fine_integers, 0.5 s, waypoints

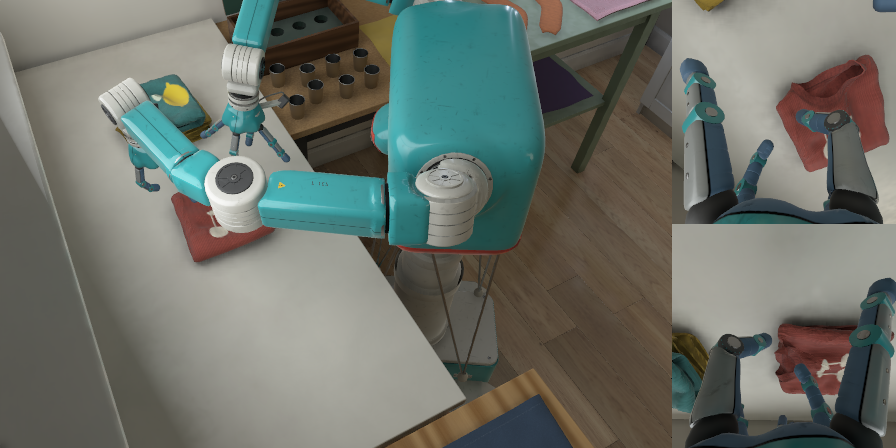R 437 -25 873, 10 5 -99, 23 97 7, 40, tips 0 -27 123, 96 0 109, 0 26 123, -90 0 114. L 579 71 877, -9 -10 -99, -61 -78 14, 40, tips 0 27 123, 92 0 112, 0 -27 123, -96 0 108. Base. Camera 175 875 1799, 4 -61 -79, -100 -8 1
43699,-2495,87340,3512,30233,947,3961,0,-2669,12336,9586,0,10893,0,2632,12282,-9004,0,11379,57862,7144,87743,28504,-9837,-798,3963,0,2652,12325,9210,0,11212,0,-2651,12291,-9648,0,10835,0,0,0

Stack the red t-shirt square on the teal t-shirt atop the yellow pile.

43184,67,85671,7724,29529,2565,3941,0,-2651,12332,9566,0,10905,0,2706,12295,-9405,0,11018,56529,8577,85909,24168,-17556,-1832,3957,0,2725,12322,9604,0,10820,0,-2717,12302,-9602,0,10921,-1,0,1
